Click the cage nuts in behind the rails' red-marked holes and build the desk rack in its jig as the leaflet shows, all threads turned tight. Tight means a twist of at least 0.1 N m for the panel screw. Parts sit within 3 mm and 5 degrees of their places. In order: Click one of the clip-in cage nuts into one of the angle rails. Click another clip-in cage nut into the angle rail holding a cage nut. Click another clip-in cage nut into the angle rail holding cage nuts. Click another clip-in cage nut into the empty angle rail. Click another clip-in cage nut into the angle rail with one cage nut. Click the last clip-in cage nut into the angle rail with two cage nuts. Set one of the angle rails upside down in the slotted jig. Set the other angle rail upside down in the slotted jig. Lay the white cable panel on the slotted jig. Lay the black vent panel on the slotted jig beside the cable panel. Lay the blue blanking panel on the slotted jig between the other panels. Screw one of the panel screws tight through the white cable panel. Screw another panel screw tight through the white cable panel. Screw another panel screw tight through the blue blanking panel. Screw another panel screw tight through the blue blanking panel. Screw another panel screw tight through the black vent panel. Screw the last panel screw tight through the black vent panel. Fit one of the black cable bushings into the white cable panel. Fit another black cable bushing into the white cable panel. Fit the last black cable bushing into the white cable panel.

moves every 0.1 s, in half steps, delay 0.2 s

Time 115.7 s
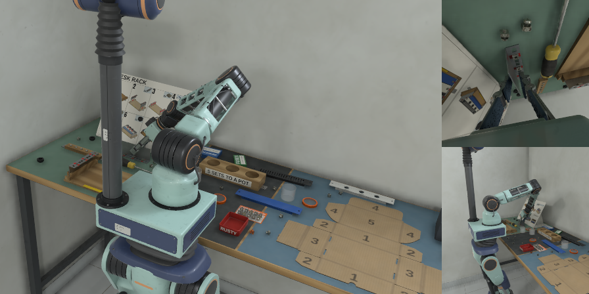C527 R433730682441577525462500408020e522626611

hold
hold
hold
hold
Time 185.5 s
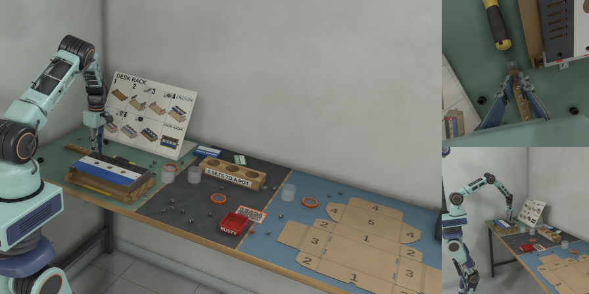C527 R394732674500600500460500408017e399610603

R499506502500502500491
R499506502500502500491
R499506502500500500492
hold
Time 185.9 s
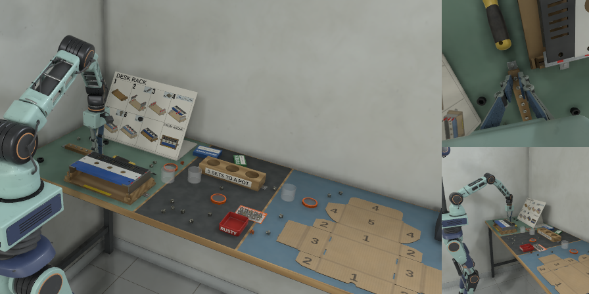C527 R394732674500600500460500409017e398610603

hold
R502506501498500499495
R500506500500500500495
R500504500500500500495
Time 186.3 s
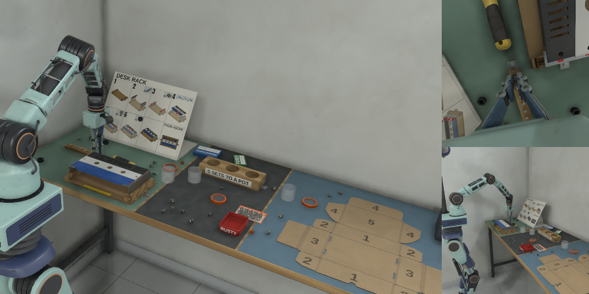C527 R394732674500600500460500409010e398610603

hold
hold
hold
hold
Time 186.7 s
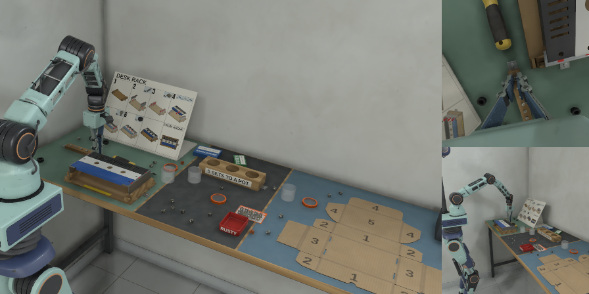C527 R394732674500600500460500409009e398610603

R500468500
R501432498500494500500
R499412487500474500500
R497424471498452499500
R495450459498428499500
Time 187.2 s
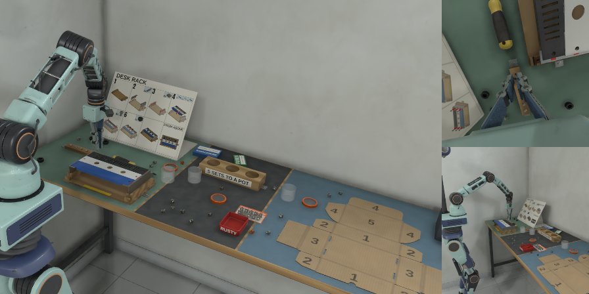C527 R394720673500600501467501406009e399603599

R495476450500410500500
R495494444499400502500
R495500444497398501500
R493500443498396499500
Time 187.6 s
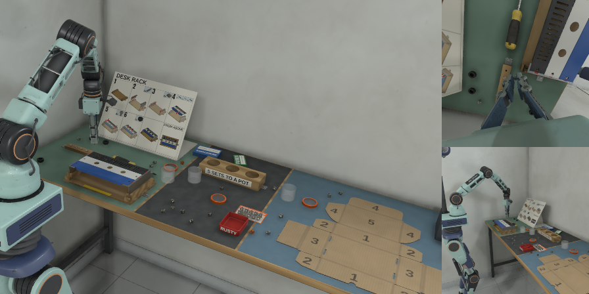C527 R393713664501600501519501402009e402596592

R493500443500396500500
R493500443499398502500
R495500444497398501500
R494502448498402499500
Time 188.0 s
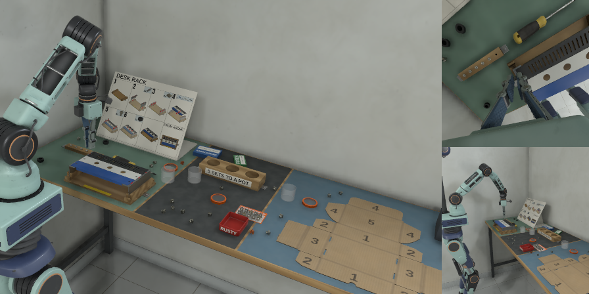C527 R391713652500600501583500444009e409591584

R494504452498410499500
R497506462497432501500
R498510473499454502500
R498508488499476502500
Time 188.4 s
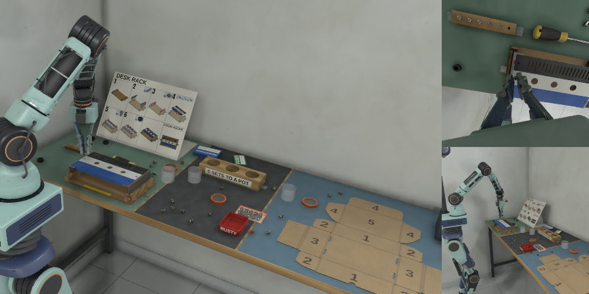C527 R390714641500600500600499510009e416589578

hold
R500502500
hold
hold
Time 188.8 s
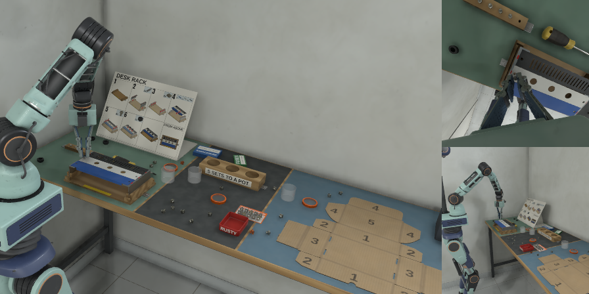C527 R390715639499600500597500525009e419590576

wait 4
R498500506
R495502511
R496508509
R498512504
